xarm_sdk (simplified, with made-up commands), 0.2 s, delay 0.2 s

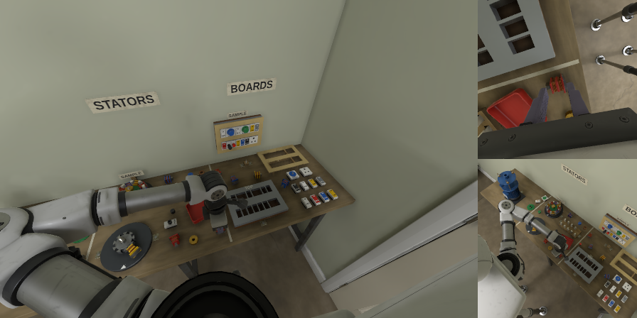R 540 -49 52, -1 0 -100, -100 7 1, 34. Base. Camera 249 -26 640, 69 -23 -68, -32 -95 0
arm.set_servo_cartesian([539.8, -48.5, 52.0, 179.7, 0.1, -94.0])
arm.set_gripper_position(264)
base.move(0.0, 0.0, 0.0)

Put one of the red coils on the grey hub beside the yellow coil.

arm.set_servo_cartesian([539.6, -48.3, 37.9, 179.8, 0.1, -93.5])
